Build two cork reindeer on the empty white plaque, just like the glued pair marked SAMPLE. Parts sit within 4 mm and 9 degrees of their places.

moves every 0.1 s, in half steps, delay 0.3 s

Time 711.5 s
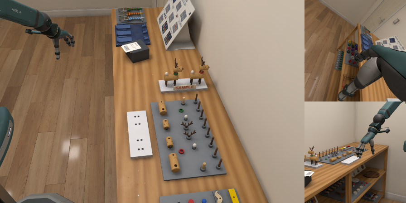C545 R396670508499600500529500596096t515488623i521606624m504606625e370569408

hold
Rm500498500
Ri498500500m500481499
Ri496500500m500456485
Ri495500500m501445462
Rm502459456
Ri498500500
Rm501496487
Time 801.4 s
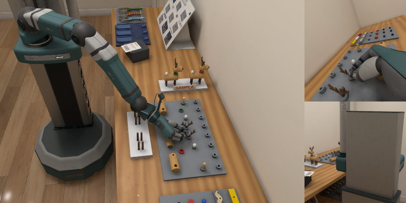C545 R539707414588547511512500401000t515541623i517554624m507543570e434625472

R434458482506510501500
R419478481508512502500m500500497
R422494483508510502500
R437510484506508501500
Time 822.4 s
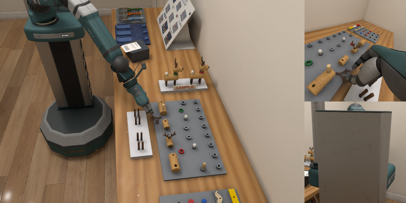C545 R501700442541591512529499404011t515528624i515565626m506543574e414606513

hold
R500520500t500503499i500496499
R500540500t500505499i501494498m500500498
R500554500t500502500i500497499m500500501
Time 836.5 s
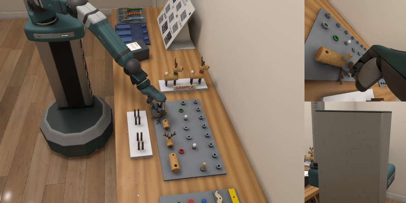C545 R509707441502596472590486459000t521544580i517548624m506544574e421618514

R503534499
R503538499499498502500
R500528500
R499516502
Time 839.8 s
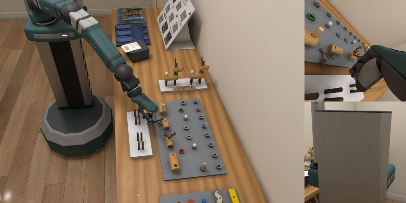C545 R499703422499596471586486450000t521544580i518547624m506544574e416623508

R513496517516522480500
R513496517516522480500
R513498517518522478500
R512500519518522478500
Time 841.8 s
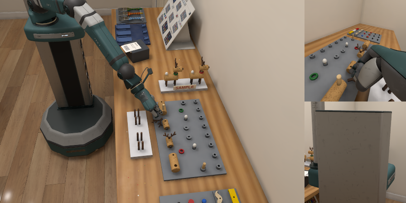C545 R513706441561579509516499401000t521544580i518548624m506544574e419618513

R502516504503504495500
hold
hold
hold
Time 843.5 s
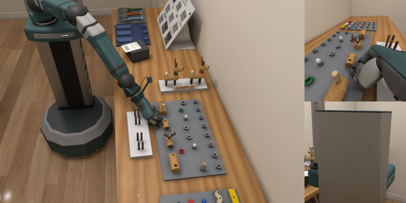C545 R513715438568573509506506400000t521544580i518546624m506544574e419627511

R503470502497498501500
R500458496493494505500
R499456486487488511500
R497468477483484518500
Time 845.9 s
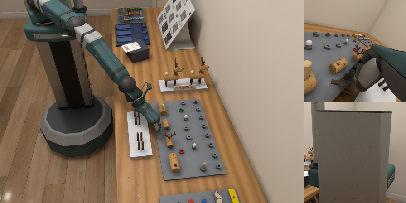C545 R509715424535594494547478414000t521544580i518548625m506544574e417639508

R484500504
R484500507
R486500508
R490500506
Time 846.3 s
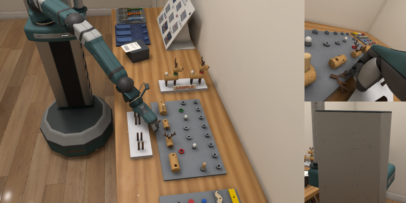C545 R506715425535594494546478414000t521544580i518548625m506544574e417634507

hold
hold
hold
R511498502
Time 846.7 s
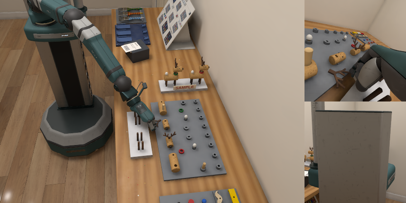C545 R504715426534594494546478414000t521544580i518548625m506544574e416630507

R521496503500498500500
R517498503
R505500503
R495500504
R489500507
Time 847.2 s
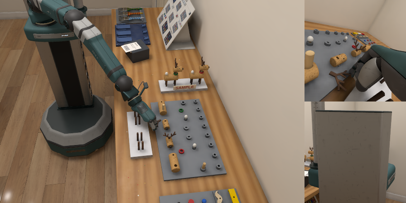C545 R507714426534594495546478414000t521544580i518548625m506544574e417633508

R486498508
R485500510
R485498510
R485500510
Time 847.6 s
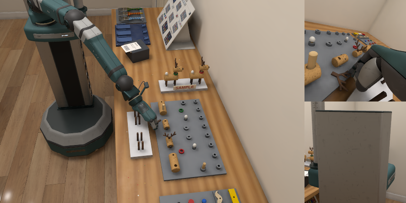C545 R505715428534594495546478414000t521544580i518548625m506544574e417629508

hold
hold
R500500500
hold
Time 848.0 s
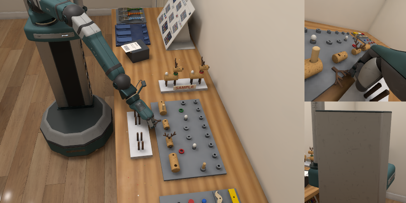C545 R503714429534594494546478414000t521544580i518548625m506544574e416625508

hold
hold
hold
hold
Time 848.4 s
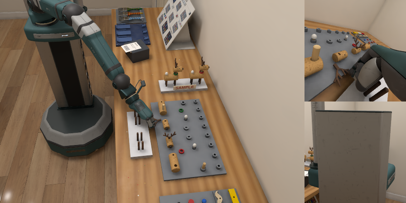C545 R503715429534594494546478414000t521544580i518548625m506544574e416625508

R499488497
R500476496
R503460499
R501454505
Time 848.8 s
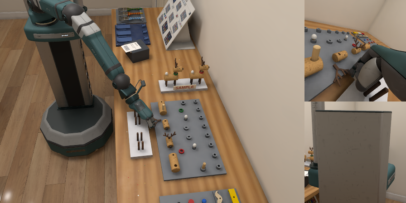C545 R503714429534594494546478414000t521544580i518548625m506544574e416624508

R502454508
R501462505
R502478504
hold
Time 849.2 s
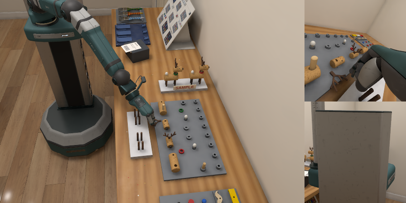C545 R503705430535594494546478414000t521544580i518548625m506544574e416617509

hold
hold
Rt500501502i499503501
Rt500500515i498517504
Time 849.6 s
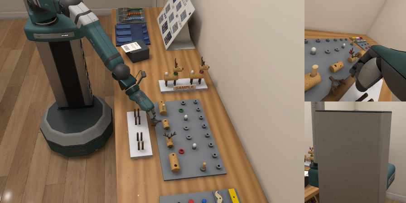C545 R504702430535594495546478414000t521544580i518548625m506544574e415615510

Rt497483537i497532504
Rt495455541i498549499
Rt495446526i500538497
Rt497459507
Rt500483498i501511497
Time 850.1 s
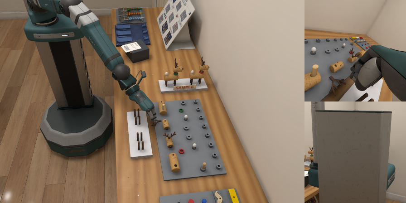C545 R504702430534594495546478414017t518529616i515579629m506544574e415615510

Rt500494498i500506498
hold
hold
R497498505510508494500t500515501i500490501
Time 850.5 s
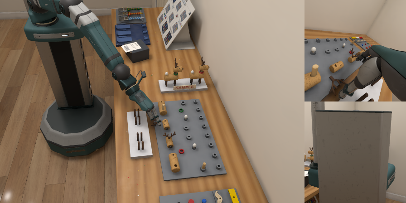C545 R504702430534594495546478414068t516490624i516603625m506544574e415615510

R494498510519518488500t500518501i500487501
R493502512522522485500t500516501i500487500
R493508512522522485500t500512500i500489500
R493514512521522487500t500503500i500499500
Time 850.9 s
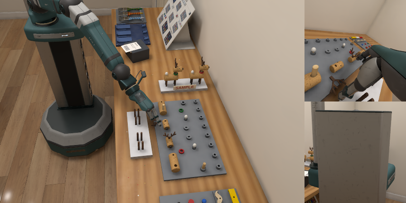C545 R503702431537593498542481411060t516496624i515598626m506544574e415614510

R493518512521522487500t500507500i500496500m500500499
R494524510519518488500t500502500i500495500m499500500
R495528509514514492500i500495500m500500501
R498518503507508495500t500501500i500498500m500500501
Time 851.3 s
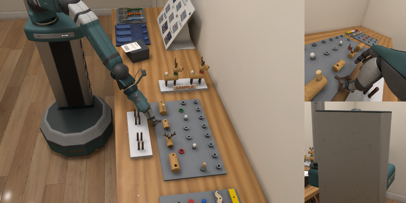C545 R502704434548587507524494403041t516510624i515588625m506544574e415613510

R497506501t500503500i500498500m500500498
Rt500501500i500498500m500500499
Rt500502500i500496500m500500498
R500502500t500499500i499500500m500500501
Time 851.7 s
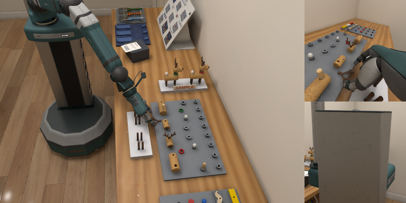C545 R502708435552585509517500401036t516512624i515583625m506544575e415615510

R500516500502500501500i500501500
R500532500t500498500
R500536500
R500530500
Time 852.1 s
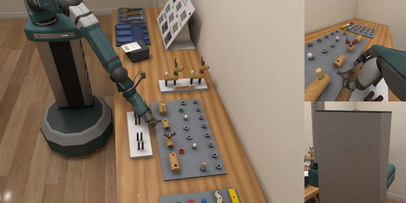C545 R502709435552585509517500401034t515513624i515581625m506544574e415616510

R498516499
R498506499
hold
hold
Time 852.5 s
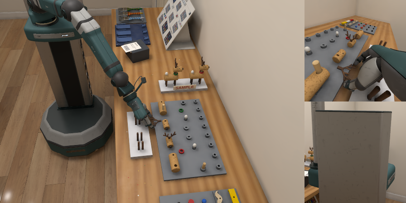C545 R502716435552585509517500401036t515512624i515582625m506544574e416620509

Rt500505500i500495500
hold
Rt500505500i500495500
Rt500504500i500495500
Rt500504500i500495500
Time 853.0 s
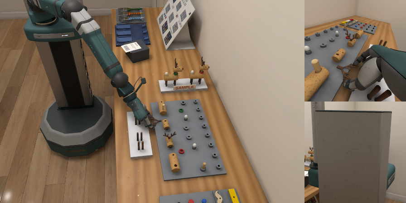C545 R502716435552585509517500401031t515515624i515578626m506544574e416621509

Rt500499500i500499500
Rt500503499i500496499m500500499
Rt500504499m500500497
R500498500t500506499i500495499
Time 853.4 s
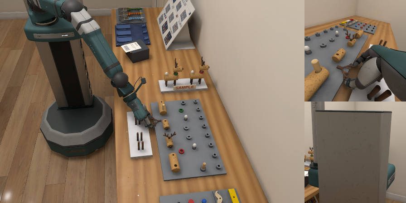C545 R502716435552585509517500401028t516517624i515575626m506544574e416621509

R500492500t500505500m500500497
R500486500m500500497
R500480500m500500497
R500478500m500500497
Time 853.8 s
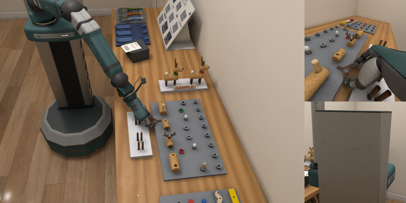C545 R502715435552585509517500401026t515518624i515574625m506544571e416620509

hold
R499496502
hold
hold
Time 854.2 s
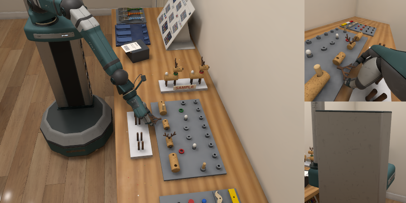C545 R502711435552585509517500401027t515518624i515574625m506544567e416617509

R503478499496494502500
R505458499490488506500
R509454501482480511500
R511464502479476513500
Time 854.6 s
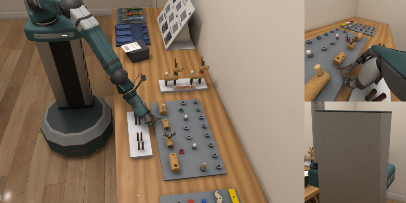C545 R502710435551585509518499402027t515518624i515574625m506544567e416616510

R514472499478474515500
R513478501478474515500
R511480502475474515500
R511482502475474515500
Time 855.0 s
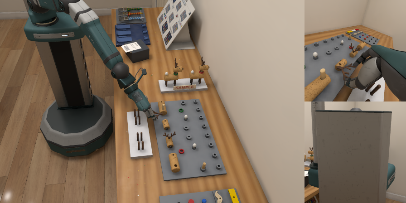C545 R504702435541591503537486408026t515518624i515574625m506544567e415612511

R513486501476476514500
R513488501476476514500
R512488503475476515500
R512488503475476515500
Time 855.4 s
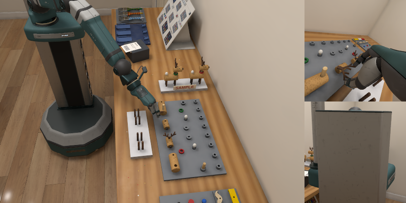C545 R506699435532595493553477418026t515518624i515574625m506544567e416611512

R512490503475476515500
R512494503473478514500
R511494502473478514500
R511494502475478515500
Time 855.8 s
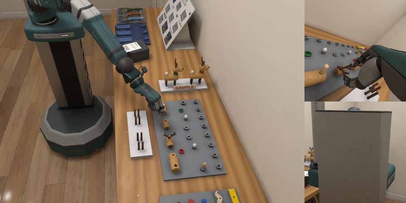C545 R508696435523595480569470434026t515518624i515574625m506544567e417611513

R512496503475478515500
R512496503473478514500
R510496503473478514500
R510498503472478516500
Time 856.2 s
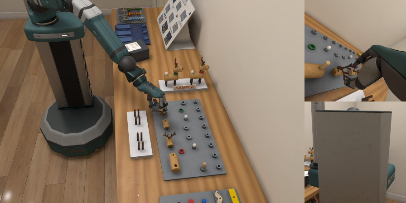C545 R510695434517592465582467453026t515518624i515574625m506544567e418612514

R511498502472478516500
R511500502472480516500
R510500503473480514500
R510500503473480514500
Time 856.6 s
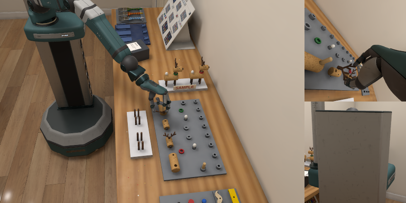C545 R512694434513585449592470474026t515518624i515574625m506544567e419613515

R511500502470480515500
R511502502470480515500
R511504502470482515500
R509504501470482515500
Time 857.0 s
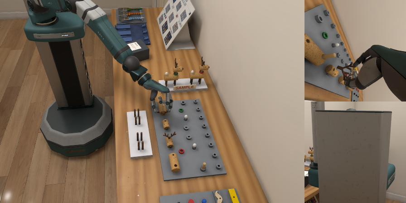C545 R515694434513574435597477493026t515518624i515574625m506544567e421614516

R508510502472484516500
R506512501474486513500
R504508500483490509500
hold
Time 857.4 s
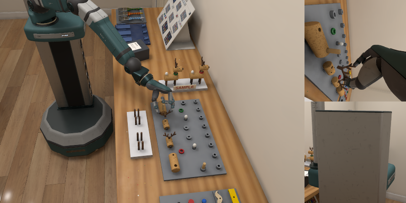C545 R517695434515559421599491511026t515518624i515574625m506544567e422616517

hold
hold
R499502502
R499508502498500499500
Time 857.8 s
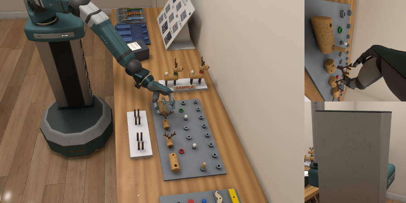C545 R517696434515555418599494515026t515518624i515574625m506544567e422618517

R499510502
R499512502
R499510502
R499510502498500499500
R500510500
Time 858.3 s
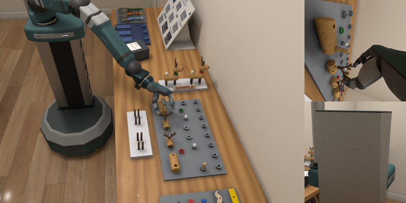C545 R517698434516555418599494515026t515518624i515574625m506544567e423619517

R500512500
R500510500
R500510500
R500506500
